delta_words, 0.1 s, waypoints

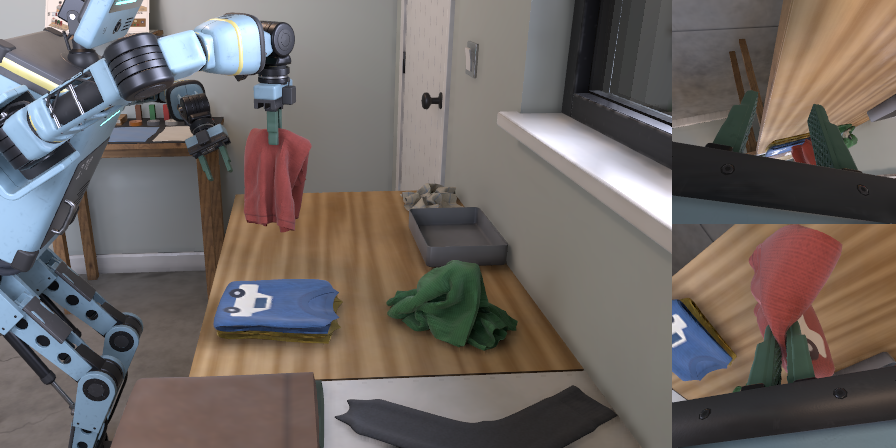R -133 333 1381, -1 100 0, 27 0 96, 7. L -321 507 1715, 37 75 -55, 91 -41 5, 49. Base. Camera 602, 0 36 93, 100 0 0

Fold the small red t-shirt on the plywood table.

R right 7 down 1 near 9 cw 10 open 1 L right 0 B501500500
